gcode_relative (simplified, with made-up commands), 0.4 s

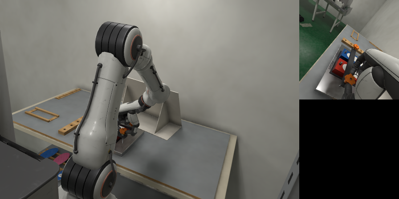R 501 164 88, 0 3 -100, 6 100 3, 14, tips 23 42 154, 25 92 155, 9 63 89, -14 59 80, -31 59 73. Base. Camera -322 -315 683, 84 37 -39, 45 -89 11

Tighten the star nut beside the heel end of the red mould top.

G91 G1 X0.3 Y-1.3 Z0.3 A0.3 B0.0 C-16.4 S0.6
